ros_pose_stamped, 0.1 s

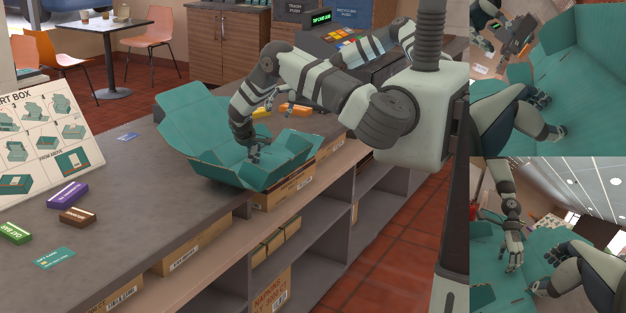R 546 -149 1086, -1 55 -83, 70 60 39, 48, tips 12 9 104, 18 70 105, 3 70 105, -11 70 102. L 543 3 955, 2 -1 -100, -30 95 -1, 51, tips 12 -8 104, 18 -71 106, 3 -72 105, -10 -71 102. Base. Camera -327 1323 1654, 53 -75 -39, -82 -57 -2
right_pose: {position: {x: 0.5457, y: -0.1492, z: 1.0858}, orientation: {x: -0.362, y: -0.887, z: -0.264, w: 0.113}}
right_gripper: {position: 0.0482}
right_thumb: {thumb_x: 0.0121, thumb_y: 0.0090, thumb_z: 0.1042}
right_index: {index_x: 0.0177, index_y: 0.0700, index_z: 0.1054}
right_middle: {middle_x: 0.0031, middle_y: 0.0696, middle_z: 0.1053}
right_ring: {ring_x: -0.0106, ring_y: 0.0704, ring_z: 0.1020}
left_pose: {position: {x: 0.5430, y: 0.0031, z: 0.9548}, orientation: {x: -0.154, y: 0.988, z: -0.006, w: 0.009}}
left_gripper: {position: 0.0507}
left_thumb: {thumb_x: 0.0125, thumb_y: -0.0079, thumb_z: 0.1040}
left_index: {index_x: 0.0180, index_y: -0.0707, index_z: 0.1058}
left_middle: {middle_x: 0.0034, middle_y: -0.0718, middle_z: 0.1055}
left_ring: {ring_x: -0.0104, ring_y: -0.0708, ring_z: 0.1022}
base: {forward: 0.0000, left: 0.0000, turn_left: 0.000}

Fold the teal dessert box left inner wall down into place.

right_pose: {position: {x: 0.5532, y: -0.1409, z: 1.0895}, orientation: {x: -0.425, y: -0.824, z: -0.316, w: 0.203}}
right_gripper: {position: 0.0542}
right_thumb: {thumb_x: 0.0125, thumb_y: 0.0059, thumb_z: 0.1044}
right_index: {index_x: 0.0172, index_y: 0.0726, index_z: 0.1055}
right_middle: {middle_x: 0.0031, middle_y: 0.0730, middle_z: 0.1056}
right_ring: {ring_x: -0.0106, ring_y: 0.0734, ring_z: 0.1020}
left_pose: {position: {x: 0.5407, y: 0.0070, z: 0.9420}, orientation: {x: -0.155, y: 0.988, z: -0.001, w: 0.004}}
left_gripper: {position: 0.0576}
left_thumb: {thumb_x: 0.0134, thumb_y: -0.0016, thumb_z: 0.1039}
left_index: {index_x: 0.0178, index_y: -0.0710, index_z: 0.1061}
left_middle: {middle_x: 0.0034, middle_y: -0.0716, middle_z: 0.1063}
left_ring: {ring_x: -0.0103, ring_y: -0.0710, ring_z: 0.1022}
base: {forward: 0.0000, left: -0.0001, turn_left: 0.000}
